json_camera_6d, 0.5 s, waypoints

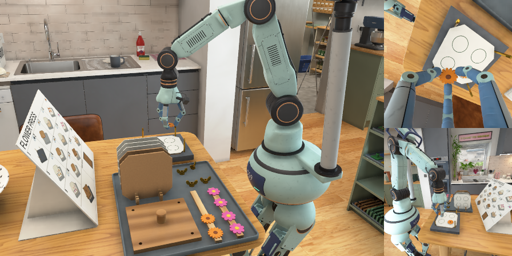R -87 -18 1249, -2 92 40, -96 10 -27, 33, tips 0 -24 146, 21 13 146, -21 12 146. Base. Camera 1545, 2 -91 -40
{"arm": {"position": [-0.087, -0.018, 1.249], "rotation": [0.285, 0.390, -0.876, -0.958, 0.102, -0.267], "gripper": 0.033, "thumb": [0.000, -0.024, 0.146], "index": [0.021, 0.013, 0.146], "middle": [-0.021, 0.012, 0.146]}, "base": [0.000, 0.000, 0.000]}

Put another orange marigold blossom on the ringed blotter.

{"arm": {"position": [-0.089, 0.003, 1.260], "rotation": [0.283, 0.397, -0.873, -0.959, 0.101, -0.265], "gripper": 0.018, "thumb": [0.000, -0.017, 0.143], "index": [0.012, 0.007, 0.142], "middle": [-0.012, 0.007, 0.142]}, "base": [0.000, 0.000, 0.000]}
